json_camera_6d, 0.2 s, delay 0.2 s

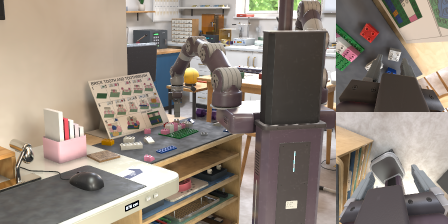R 614 -27 2158, 0 98 22, 99 3 -16, 94. L 48 9 2332, 0 98 22, -2 -22 98, 48. Base. Camera 1319, 0 -97 -23
{"right": {"position": [0.614, -0.027, 2.158], "rotation": [0.166, -0.219, 0.961, 0.986, 0.033, -0.163], "gripper": 0.094}, "left": {"position": [0.048, 0.009, 2.332], "rotation": [-1.000, 0.002, -0.018, -0.018, -0.220, 0.975], "gripper": 0.048}, "base": [0.000, 0.000, 0.000]}

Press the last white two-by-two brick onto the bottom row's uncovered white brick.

{"right": {"position": [0.614, -0.027, 2.158], "rotation": [0.166, -0.218, 0.962, 0.986, 0.034, -0.163], "gripper": 0.094}, "left": {"position": [0.048, 0.011, 2.340], "rotation": [-1.000, -0.006, 0.017, 0.018, -0.234, 0.972], "gripper": 0.048}, "base": [0.000, 0.000, 0.000]}
